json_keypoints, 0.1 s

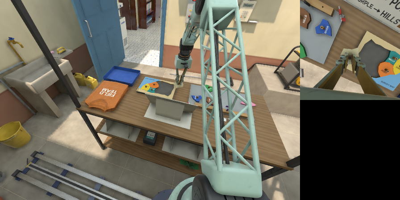R 874 -345 110, 0 -1 -100, 29 96 -1, 14. Base. Camera 57 186 826, 67 -21 -71, -30 -95 0
{"arm": {"points": [873.5, -343.4, 230.1, 869.1, -361.1, 110.4, 878.8, -329.0, 110.0]}, "base": [0.0, 0.0, 0.000]}

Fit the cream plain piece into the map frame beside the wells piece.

{"arm": {"points": [884.3, -294.6, 230.2, 884.6, -304.9, 110.2, 884.0, -284.9, 110.1]}}
